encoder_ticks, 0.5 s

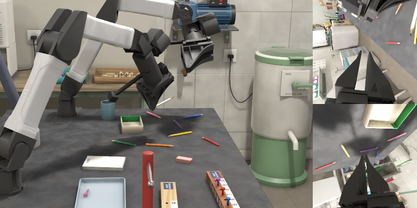R joints 50 32 75 37 84 17, 367 122 92, 28 52 -81, -62 74 26, 5. L joints -2 28 70 61 29 15, 474 164 207, 21 -86 -46, 4 47 -88, 15. Camera 476 -1400 540, -6 96 -28, 100 6 1
2622,2417,2901,2467,2999,2247,5,2020,2370,2849,2741,2380,2216,15

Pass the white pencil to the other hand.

2699,2488,2770,2592,3069,2080,0,2020,2370,2849,2741,2380,2216,15
